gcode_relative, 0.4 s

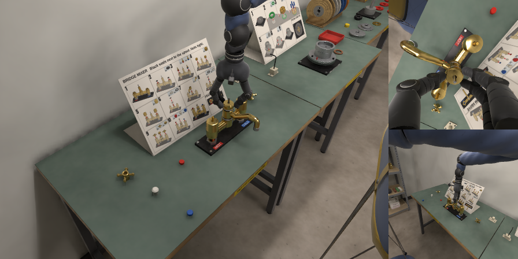R 614 -326 152, 0 1 -100, 97 25 1, 33, tips 0 -28 176, 15 28 178, -15 27 178. Camera 312 507 844, 34 -64 -69, -88 -47 0

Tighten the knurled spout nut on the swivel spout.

G91 G1 X1.6 Y-0.6 Z0.3 A-0.2 B-0.1 C33.3 S39.3
M100 (thumb) 0.0 -1.8 0.1
M100 (index) 0.0 1.5 0.1
M100 (middle) 0.0 1.5 0.0
